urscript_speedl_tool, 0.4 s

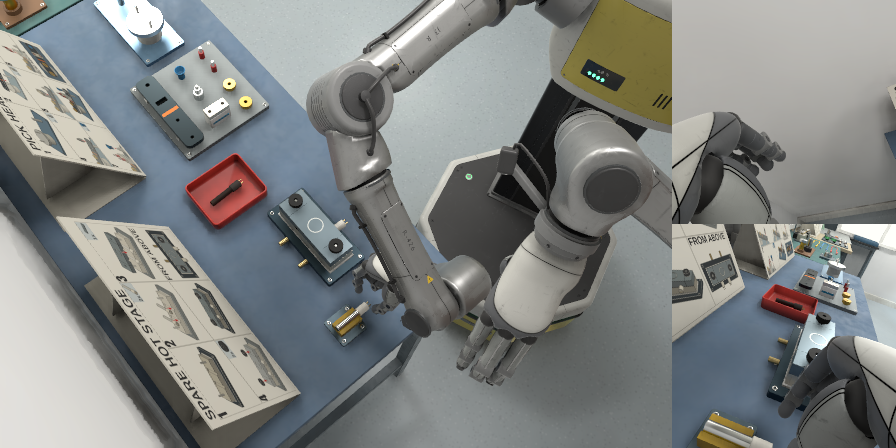R 91 1211 384, -24 95 -18, -61 -1 79, 17, tips 15 27 134, 16 75 135, 6 47 80, -11 43 72. L 204 787 225, 0 100 0, 48 0 88, 104, tips 9 10 133, 25 -112 135, 7 -113 135, -11 -113 131. Camera 1280, 2 92 40, 100 -3 0

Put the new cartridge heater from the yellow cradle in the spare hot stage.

speedl(in_tool([-0.013, 0.000, 0.087, 0.00, 0.00, 0.00]), a=5) # right
rq_move(214) # right
set_thumb([0.000, 0.000, 0.000]) # right
set_index([0.000, 0.000, 0.000]) # right
set_middle([0.000, 0.000, 0.000]) # right
set_ring([0.000, 0.000, 0.000]) # right
speedl(in_tool([0.002, -0.001, 0.000, 0.00, 0.00, 0.00]), a=5) # left
rq_move(0) # left
set_thumb([0.000, 0.000, 0.000]) # left
set_index([0.000, 0.000, 0.000]) # left
set_middle([0.000, 0.000, 0.000]) # left
set_ring([0.000, 0.000, 0.000]) # left
